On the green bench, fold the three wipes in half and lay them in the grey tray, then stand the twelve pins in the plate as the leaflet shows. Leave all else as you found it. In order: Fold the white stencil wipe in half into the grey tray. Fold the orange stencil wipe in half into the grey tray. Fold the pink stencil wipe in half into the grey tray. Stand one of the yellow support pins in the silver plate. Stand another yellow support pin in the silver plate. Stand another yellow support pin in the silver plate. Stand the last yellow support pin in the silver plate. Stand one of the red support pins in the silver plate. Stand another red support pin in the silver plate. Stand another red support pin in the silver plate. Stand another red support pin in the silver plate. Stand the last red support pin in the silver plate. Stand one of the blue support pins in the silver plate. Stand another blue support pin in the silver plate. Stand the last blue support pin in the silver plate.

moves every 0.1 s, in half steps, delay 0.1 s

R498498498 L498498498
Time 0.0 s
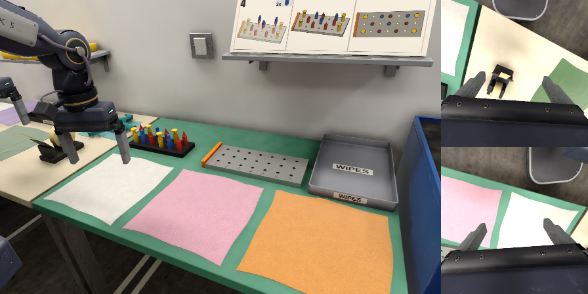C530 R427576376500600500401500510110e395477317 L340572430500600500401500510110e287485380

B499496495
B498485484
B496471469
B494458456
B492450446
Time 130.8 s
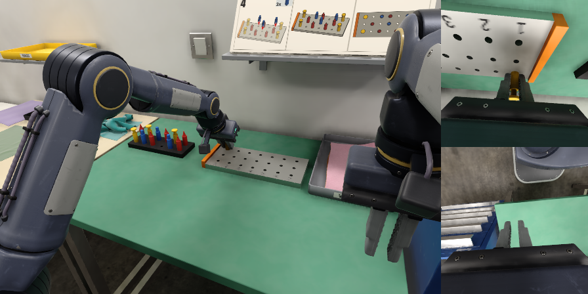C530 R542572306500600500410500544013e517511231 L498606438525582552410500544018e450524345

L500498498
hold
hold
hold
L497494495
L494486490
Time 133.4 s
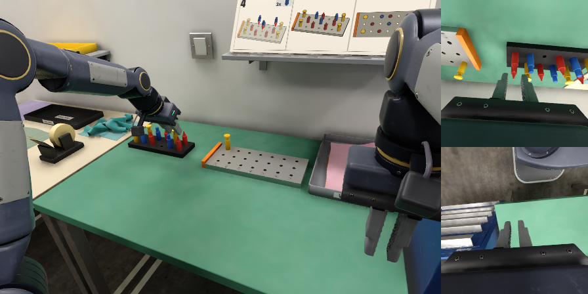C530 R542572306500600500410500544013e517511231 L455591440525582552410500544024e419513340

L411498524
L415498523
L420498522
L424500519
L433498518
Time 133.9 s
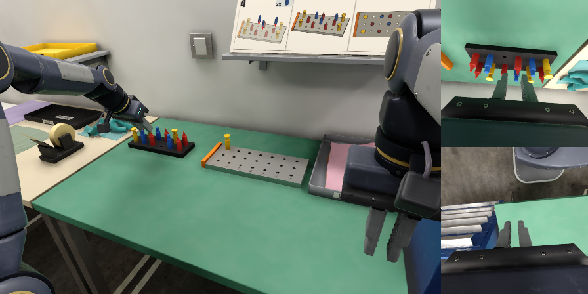C530 R542572306500600500410500544013e517511231 L431591447525582552410500544024e408515343

L442498514
L450498512
L461500510e497506512
L475508511
L487514514
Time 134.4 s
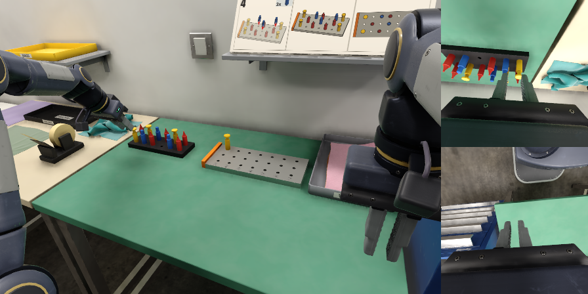C530 R542572306500600500410500544013e517511231 L416591451525582552410500544024e404517347

L497522516
L506528520
L510530521
L511530517
L509528516
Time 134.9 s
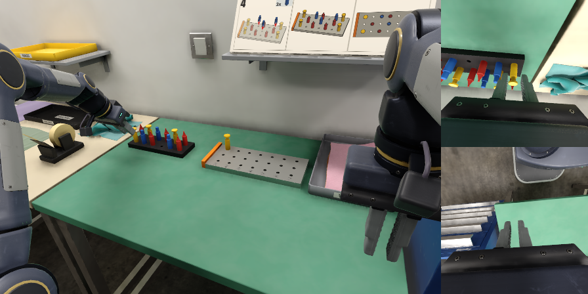C530 R542572306500600500410500544013e517511232 L416598456525582551410500544024e406521353

L507526516
L508522512
L506516510
L503510507
L501506504
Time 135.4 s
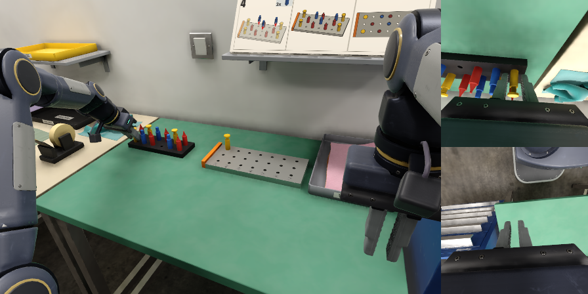C530 R542572306500600500410500544013e517511231 L418605461525582552410500544024e407525359

L502502500
hold
hold
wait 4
L501498496
hold
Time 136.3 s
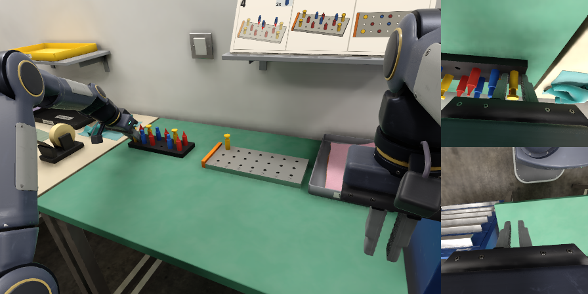C530 R542572306500600500410500544013e517511231 L418606461525582552410500544024e407526360

hold
hold
L500498500500500500475
hold
hold
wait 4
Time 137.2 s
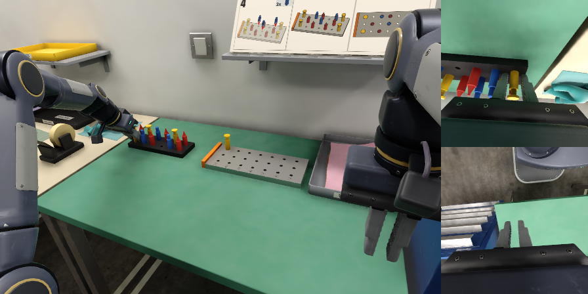C530 R542572306500600500410500544013e517511231 L418606461525582552410500544024e407526360

hold
hold
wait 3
L498496498
L498494498
L500492498
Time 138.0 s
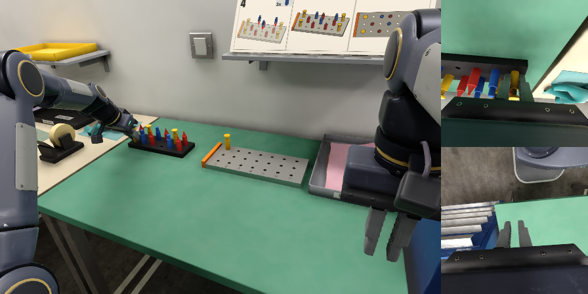C530 R542572306500600500410500544013e517511231 L418606461525582551410500544014e407526360

L500490498
L500486498
L498482498
L498476498
L500472498
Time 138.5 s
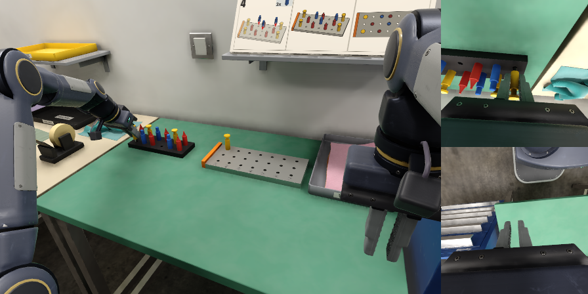C530 R542572306500600500410500544013e517511231 L418603461525582552410500544014e407525359

L500466498
L502460498
L505458497
L505458495
L507464495
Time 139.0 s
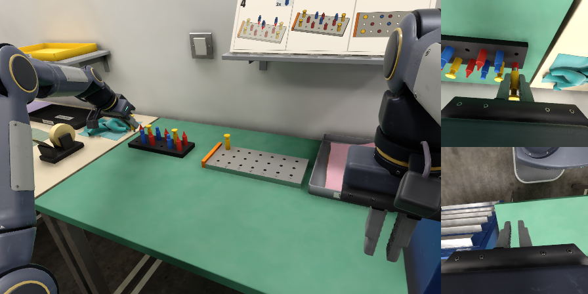C530 R542572306500600500410500544013e517511231 L419593461525582552410500544014e408523356

L509476496
L511488494
L516494491
L525498489
L531498488
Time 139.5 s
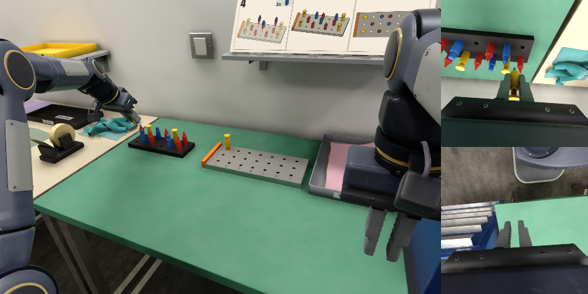C530 R542572306500600500410500544013e517511231 L423589460525582552410500544014e409521354

L538498484
L545498481
L551498480
L558498478
L562498477
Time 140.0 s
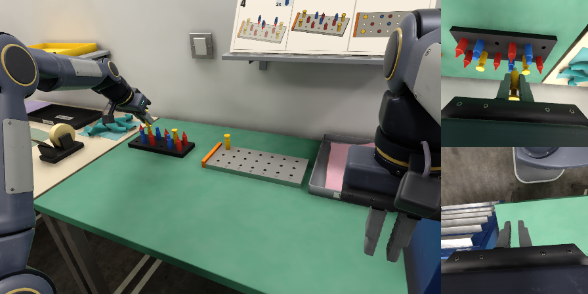C530 R542572306500600500410500544013e517511231 L435589455525582552410500544014e413518350

L567498473
L571498472e538492484
L576498471
L580498470
L580500470
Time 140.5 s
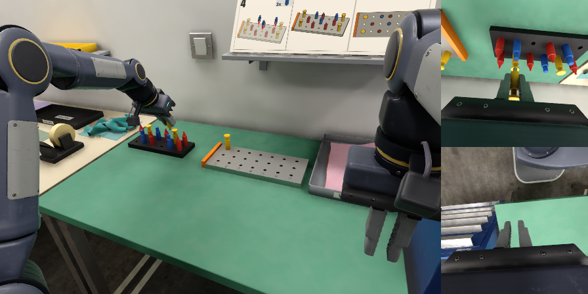C530 R542572306500600500410500544013e517511231 L455588448525582552410500543014e421516346

L585500467
L585498467
L587498467
L589498468
L587498467
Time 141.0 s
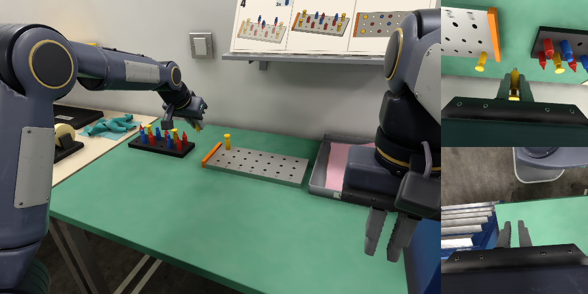C530 R542572306500600500410500544013e517511231 L479589439525582552410500543014e433515341

L587498467
L587498467
L587500467
L582498469e557518482
L582498469
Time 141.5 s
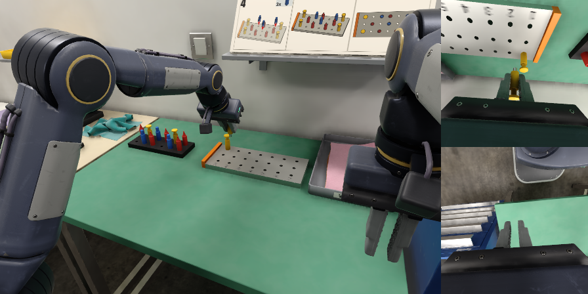C530 R542572306500600500410500544013e517511231 L503589431525582552410500543014e448518336

L578498470
L573498473
L569498474
L569500474
L562498477
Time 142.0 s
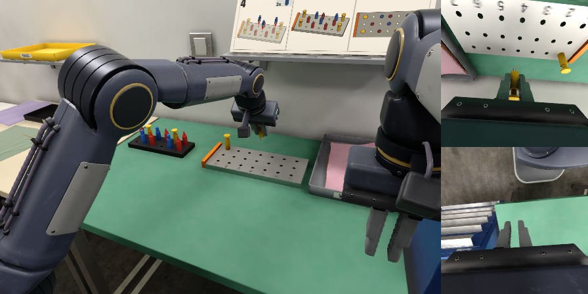C530 R542572306500600500410500544013e517511231 L525589423525582552410500543014e461524332

L556498479
L551498480
L545498481
L538498484
L532498486
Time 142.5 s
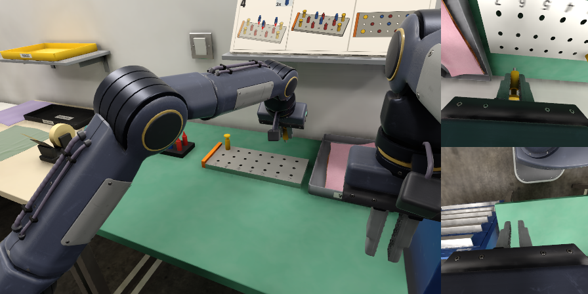C530 R542572306500600500410500544013e517511231 L540589417525582552410500544014e470531331

L524498491
L518500494
L511506494
L505514495
L505526497
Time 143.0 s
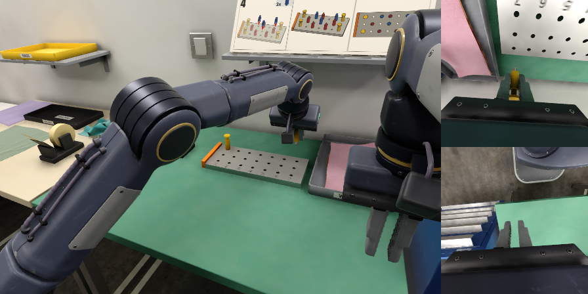C530 R542572306500600500410500544013e517511231 L546590415525582552410500544014e474535331

L505534497
L500534498
L498530498
L498526498
L498522498
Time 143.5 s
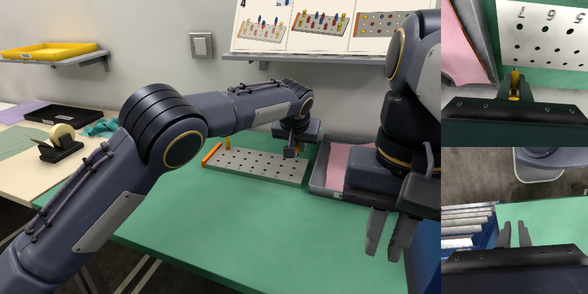C530 R542572306500600500410500544013e517511231 L547599415525582552410500544014e476537330

L498516500
L498512500
hold
hold
hold
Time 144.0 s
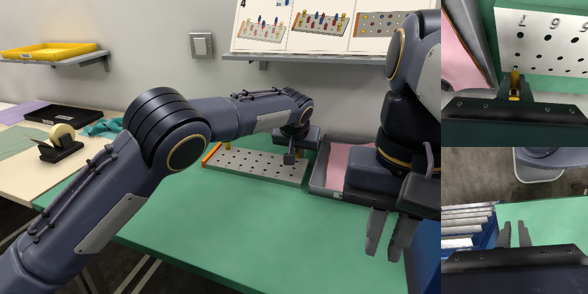C530 R542572306500600500410500544013e517511231 L547603415525582552410500544014e477538330

hold
L496498499
L496498501
hold
hold
L496498499
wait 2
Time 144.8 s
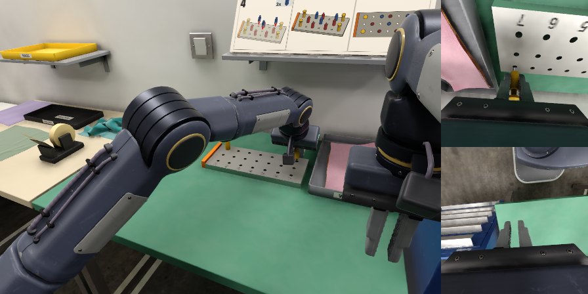C530 R542572306500600500410500544013e517511231 L547603415525582552410500544014e477538331

L498498500
L498500500
L498504500
L498506500
L498506500
L498504500
L496504499
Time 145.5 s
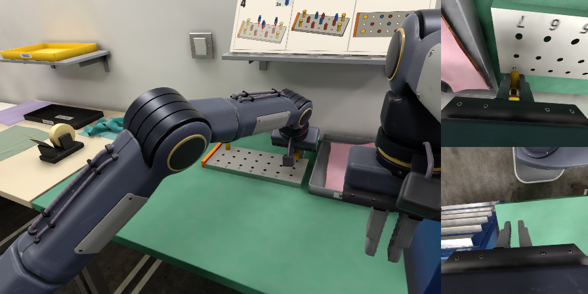C530 R542572306500600500410500544013e517511231 L547604415525582552410500544014e477539331

L496502499
hold
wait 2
L498502500
L498506500
L498508500
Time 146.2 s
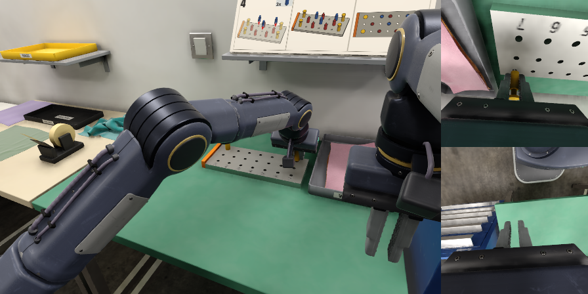C530 R542572306500600500410500544013e517511231 L547605415525582552410500544014e478539331

L496506499
hold
hold
L496502499500500500510
hold
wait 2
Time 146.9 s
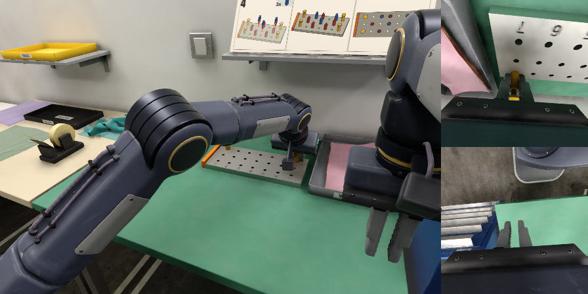C530 R542572306500600500410500544013e517511231 L547606415526582552410500544014e478539331

hold
hold
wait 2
L497492495
L496486491
L493476486
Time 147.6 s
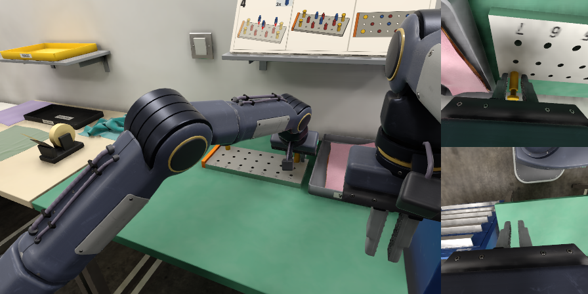C530 R542572306500600500410500544013e517511231 L546606414525582552410500544024e478539330

L490470481
L486464479
L485460474e489478473
L485460474e489478473
L487462475
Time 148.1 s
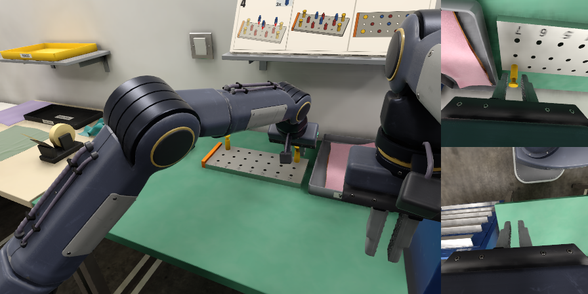C530 R542572306500600500410500544013e517511231 L544597409525582552410500544024e475533325

L481466484
L477474491
L471486502
L467494509
L455500517
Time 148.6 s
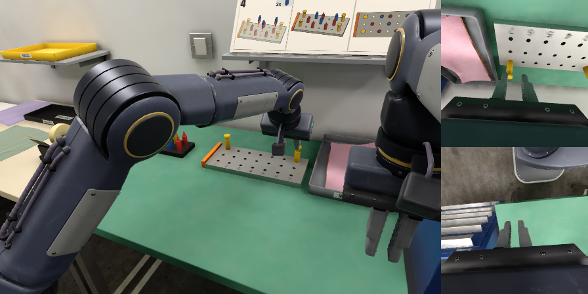C530 R542572306500600500410500544013e517511231 L538591407525582552410500544024e470527321

L449500520
L442498522
L433498525
L424498529
L422498530
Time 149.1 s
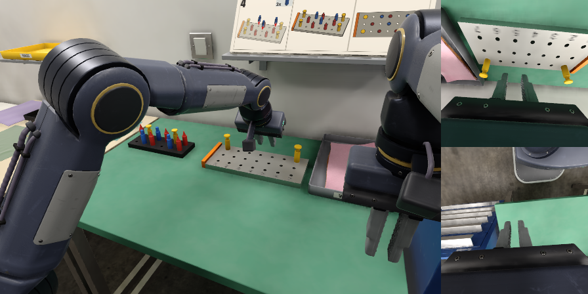C530 R542572306500600500410500544013e517511231 L522591413525582552410500544024e461521324

L419498534
L417498535
L413498534
L411498534
L410498536
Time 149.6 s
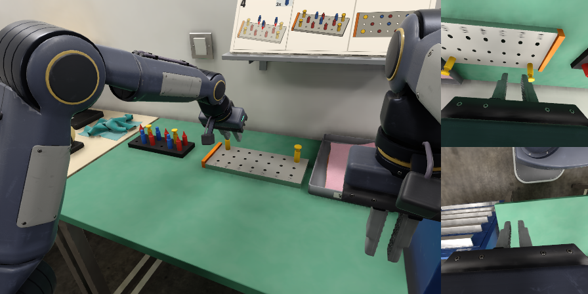C530 R542572306500600500410500544013e517511231 L500591423525582552410500544024e447515330

L413500534
L413500534
L415498533
L418498531
L422498530e464500515
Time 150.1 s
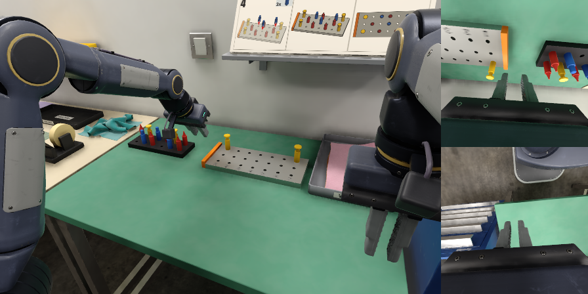C530 R542572306500600500410500544013e517511231 L476591433525582552410500544024e432513336

L426498529
L435498525
L438498523
L446498521
L455498517
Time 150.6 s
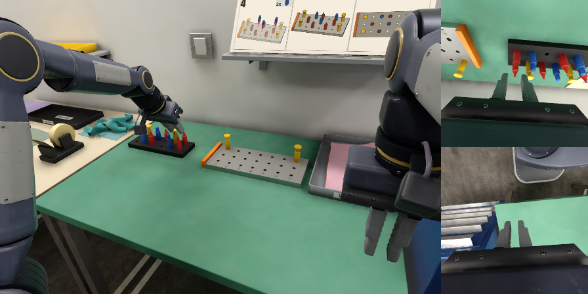C530 R542572306500600500410500544013e517511231 L457591441525582552410500544024e422513340

L466500513
L477506513
L486516516
L498524518
L506528520
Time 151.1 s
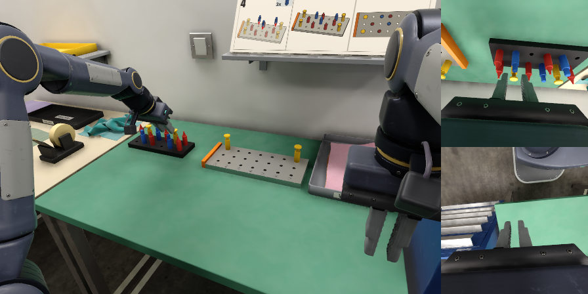C530 R542572306500600500410500544013e517511231 L451593446525582552410500544024e419515344

L510530519
L508530518
L508528518
L507528516
L505522513
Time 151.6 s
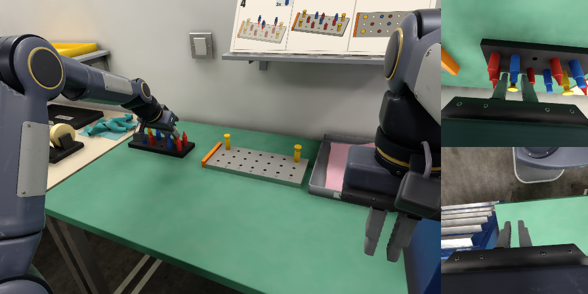C530 R542572306500600500410500544013e517511231 L453602451525582552410500544024e422520351

L504516509
L505510505
L503506505
L500502502
hold
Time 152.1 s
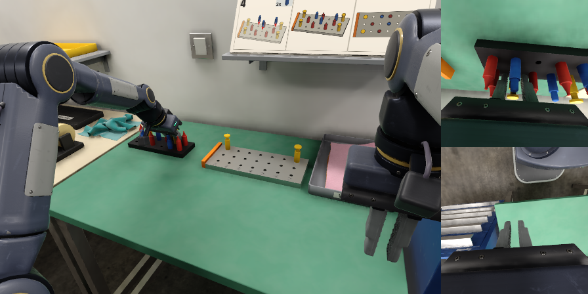C530 R542572306500600500410500544013e517511231 L455606454525582552410500544024e424522355

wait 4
L500500498
hold
L500498498
hold
hold
L498498498500500500496
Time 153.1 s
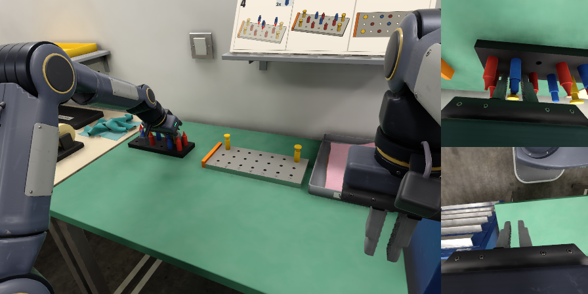C530 R542572306500600500410500544013e517511231 L455606454525582552410500544024e424522355

L500498498
hold
hold
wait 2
L498498498500500500479
hold
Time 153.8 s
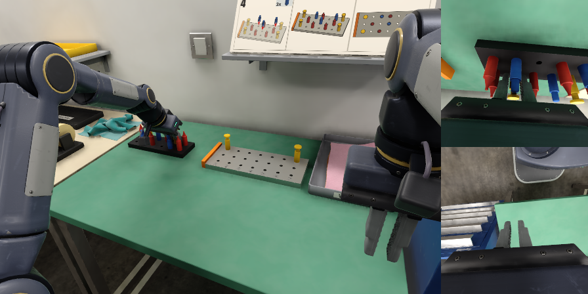C530 R542572306500600500410500544013e517511231 L455606454525582552410500544015e424522355

hold
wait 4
L500496498
L500492498
L498490500
L498486500
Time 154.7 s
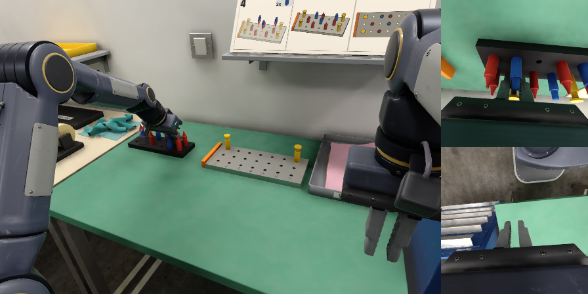C530 R542572306500600500410500544013e517511231 L455605454525582552410500544014e424522355

L498482498
L498476498
L500470498
L502466498
L500464498
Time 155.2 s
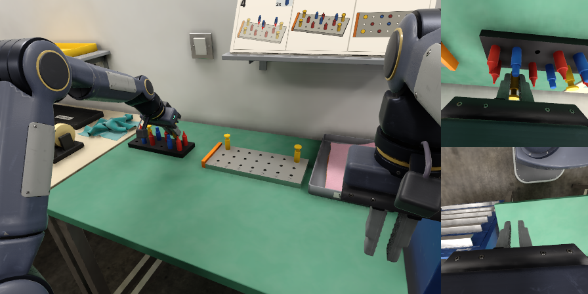C530 R542572306500600500410500544013e517511231 L455599454525582552410500544014e424521353

L503458497
L505456495
L506466493
L508476493
L512488492
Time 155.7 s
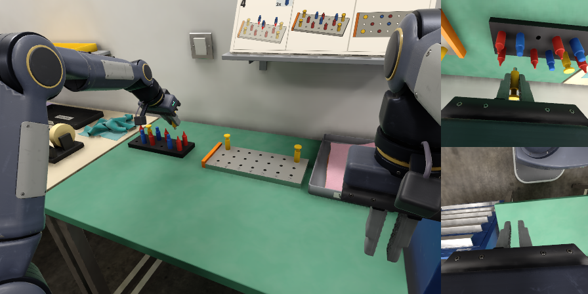C530 R542572306500600500410500544013e517511231 L456589453525582552410500544014e424519350

L515496487
L525498481
L536498475
L543498470
L550498466
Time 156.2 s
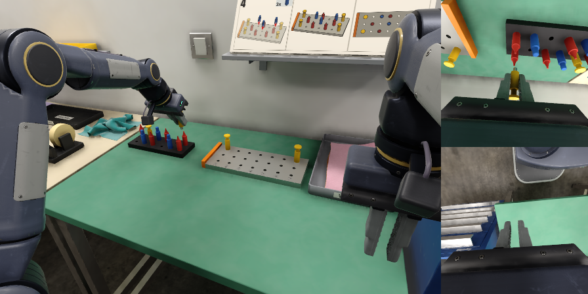C530 R542572306500600500410500544013e517511231 L463589448525582552410500544014e426517347

L555498461e534492475
L562500458
L569498454
L570498452
L574498450
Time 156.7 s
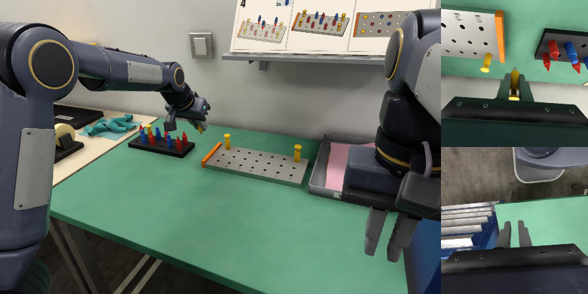C530 R542572306500600500410500544013e517511231 L480588437525582552410500544014e434515340

L576500449
L576500449
L579500445
L579498447
L576498449
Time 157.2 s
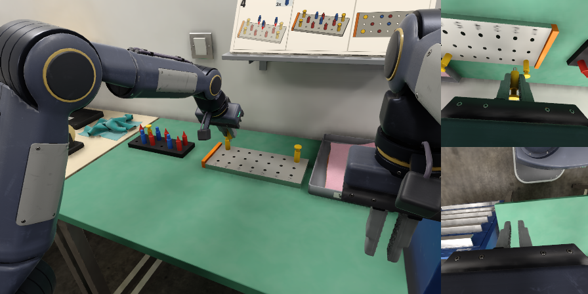C530 R542572306500600500410500544013e517511231 L502589423525582552410500544014e446515331

L576498449
L572498452
L565498455
L562498458
L560498460e540520474
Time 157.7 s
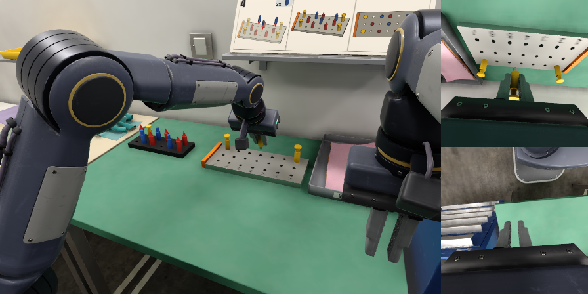C530 R542572306500600500410500544013e517511231 L522589409525582552410500544014e458518322

L551500464
L543498470
L536498475
L527498479
L517500485
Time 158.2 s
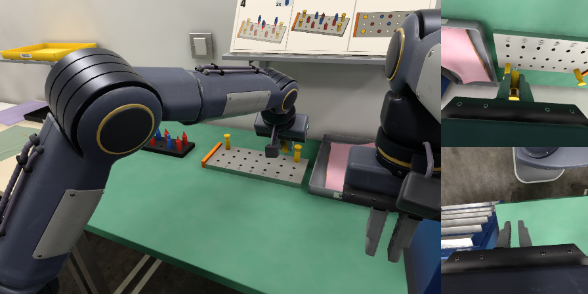C530 R542572306500600500410500544013e517511231 L536589401525582552410500544014e466523317

L510506490
L505514495
L505526497
L503534497
L501534496
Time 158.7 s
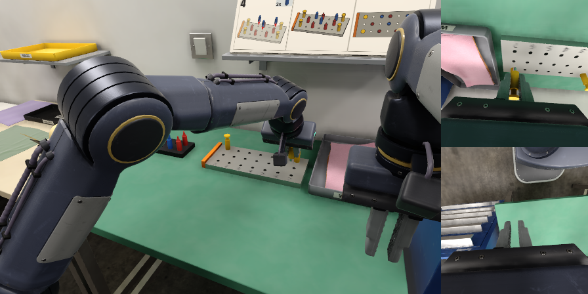C530 R542572306500600500410500544013e517511231 L539593399525582552410500544014e469525316

L501530496
L498528498
L496524499
L496516499
L498510500
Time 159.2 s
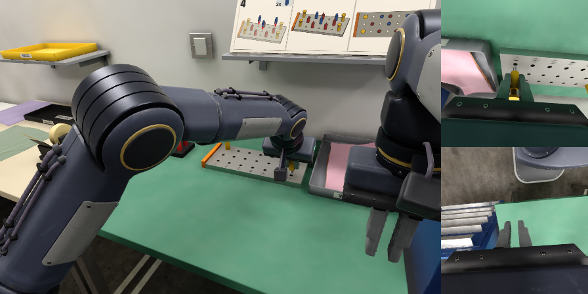C530 R542572306500600500410500544013e517511231 L539601398525582552410500544014e471527316

hold
L498500500
hold
hold
hold
hold
L496498499
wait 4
L498500500
L498502500
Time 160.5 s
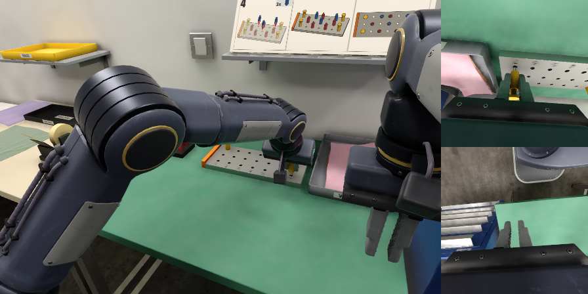C530 R542572306500600500410500544013e517511231 L539603398525582552410500544014e472528316

L498504500
L498506500
L498506500
L498504500
hold
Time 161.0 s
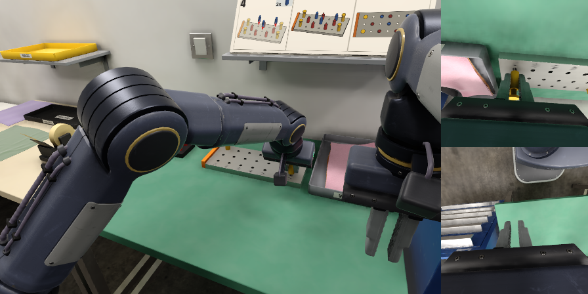C530 R542572306500600500410500544013e517511231 L539604399525582552410500544014e472528316

hold
hold
L498502500
L498506500
L498508500
L498506500
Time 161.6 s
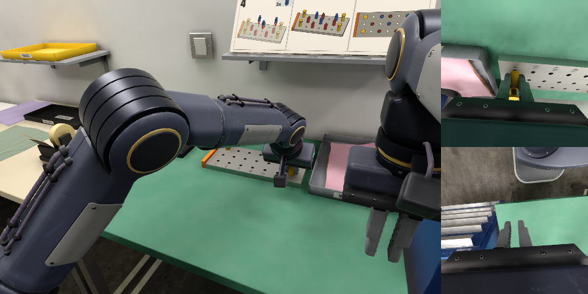C530 R542572306500600500410500544013e517511231 L539605399525582552410500544014e473529316

hold
hold
L496502499500500500510
hold
hold
hold
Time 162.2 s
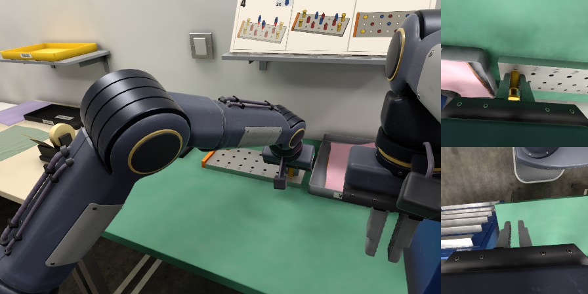C530 R542572306500600500410500544013e517511232 L539606399525582552410500544023e473529316

hold
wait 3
L497492495
L494484490
L491476486
L490470481
